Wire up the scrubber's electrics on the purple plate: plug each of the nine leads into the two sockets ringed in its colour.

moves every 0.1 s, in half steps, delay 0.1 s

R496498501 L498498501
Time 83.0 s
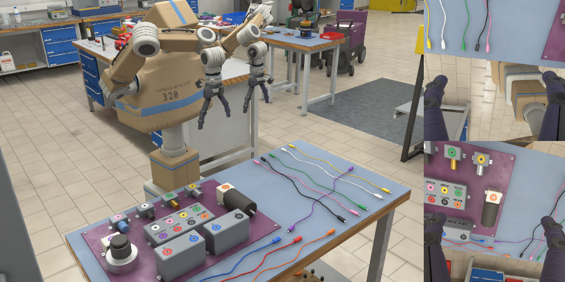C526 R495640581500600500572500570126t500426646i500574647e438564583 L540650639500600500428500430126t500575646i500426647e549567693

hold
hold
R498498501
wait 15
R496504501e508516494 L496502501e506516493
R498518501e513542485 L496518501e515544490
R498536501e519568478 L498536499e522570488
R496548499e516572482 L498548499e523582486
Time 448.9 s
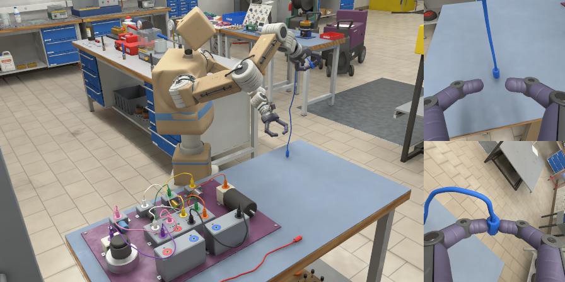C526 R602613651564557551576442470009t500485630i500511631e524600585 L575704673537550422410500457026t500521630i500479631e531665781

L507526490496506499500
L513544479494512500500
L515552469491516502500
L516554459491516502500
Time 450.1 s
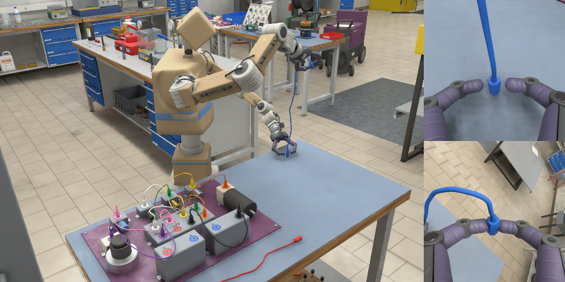C526 R602613651564557551576442470009t500485630i500511631e524600585 L581722657525544414405496470026t500521630i500479631e532671760

hold
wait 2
Lt500496500i500505500
hold
Li500505500
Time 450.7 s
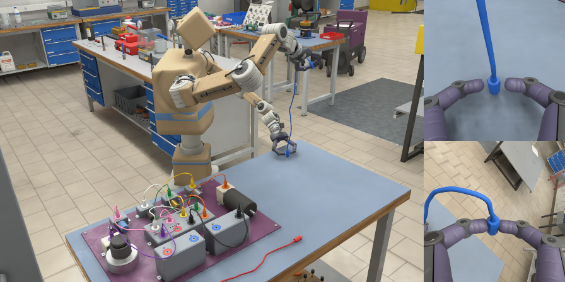C526 R602613651564557551576442470009t500485630i500511631e524600585 L581722657525545414405496470022t500520630i500481631e532671760

Lt500497500i500505500
Lt500497500i500505500
Lt500497500i500505500
Lt500497500i500505500
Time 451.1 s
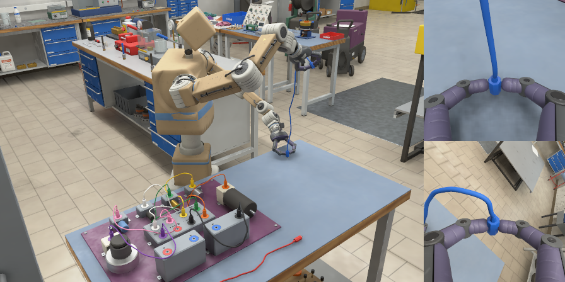C526 R602613651564557552576442470009t500485630i500511631e524600585 L581722657525545414405496470013t500516630i500486631e532671760

Lt500493495i500514491
Lt500484488i500526479
Lt500478482i500533468
R496498499 L498494499t500479484i500532471
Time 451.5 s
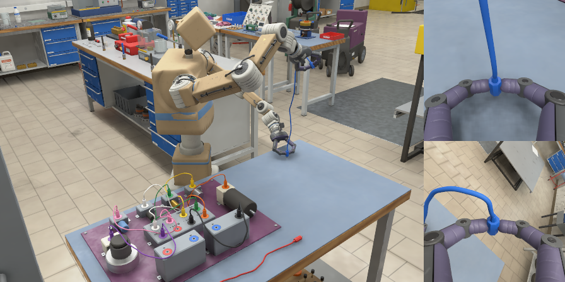C526 R602613651564557552576442470009t500485630i500511631e524600585 L581722657525545414405496470009t500514628i500488630e532671760

R494498484499500502500e494496492 L500482500t500478484i500534470
R492498464500502506500e483488480 L502466499504502501500
R487502432502504509500e471486462 L511444497510504501500
R484510399504506514500e465494450 L521424494517504499500
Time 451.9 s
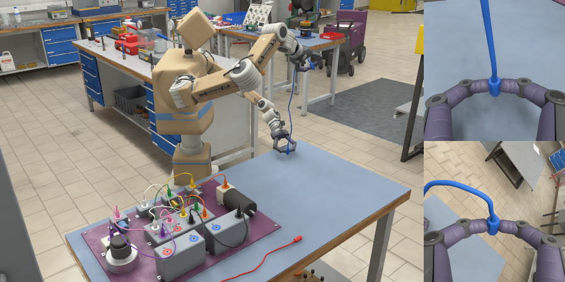C526 R601613646563559551577444469009t500485630i500511631e522599582 L582718657524546415404496471008t500513628i500488630e533669761

R484528385506506516500e464510446 L531410494524506495500
R486546390509506519500e468516451 L538404499529506492500e551400469
R495568411508506521500e481524465 L546394507529504488500
R501582440508504523500e499530483 L547386512525500486500e530408467
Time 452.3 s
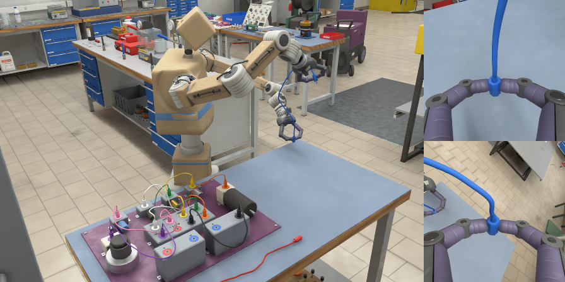C526 R599620623558563552581455463009t500485630i500511631e515600571 L589701656524559423404505474008t500513628i500488630e542654758

R511598478505502524500e519536506 L543378510515498486500
R520600510505500524500e536532527 L539376509506496487500
R525590536503500520500 L533384508500494487500
R523574549502498515500 L529392508498494487500e505458489
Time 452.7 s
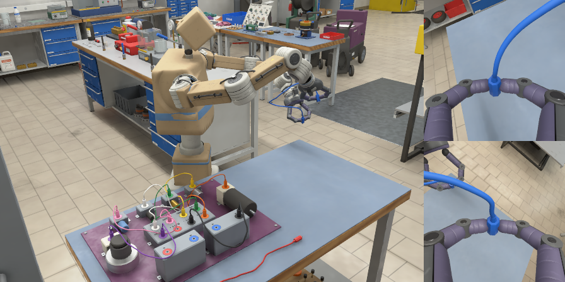C526 R602641619547570554587471461009t500485630i500511631e517606570 L599677658531563429405517473008t500513628i500488630e547638755

R517550542502500509500 L519420506499494489500
R510526530503500505500 L511450505502496494500
R504510516 L503474503
hold
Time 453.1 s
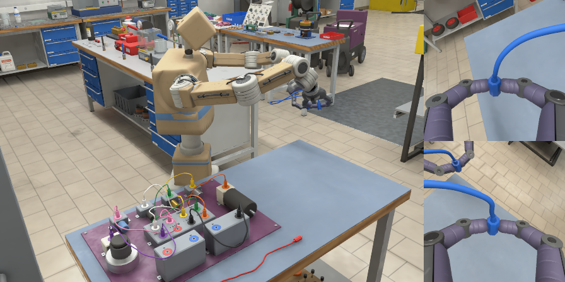C526 R606650627542572556589478461009t500485630i500511631e523610577 L603662659537561430407523470008t500513628i500488630e548630753

hold
hold
hold
R495496503
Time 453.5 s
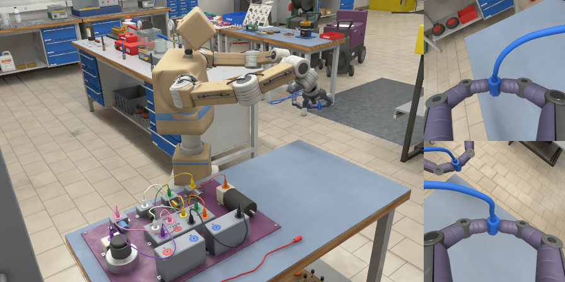C526 R606651627542571556589477461009t500485630i500511631e523611577 L603662659537561430407523470008t500513628i500488630e548629753

R494494505 L496496505
hold
hold
hold
